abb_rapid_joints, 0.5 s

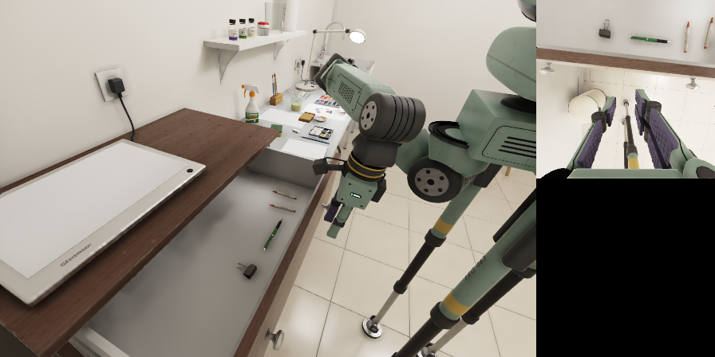R joints 26 112 -61 139 -60 95 113, 418 211 189, 13 -1 -99, 10 -99 2, 30. Torso joints 605. Camera 407 608 566, 32 -74 -59, -90 -43 4
MoveAbsJ [26.1,112.1,-60.7,138.7,-60.5,95.0,112.6], vmax, fine, tool0;
g_MoveTo 30.2;
Set_torso [605.4];

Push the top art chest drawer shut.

MoveAbsJ [24.6,108.3,-72.6,139.5,-72.5,90.6,111.4], vmax, fine, tool0;
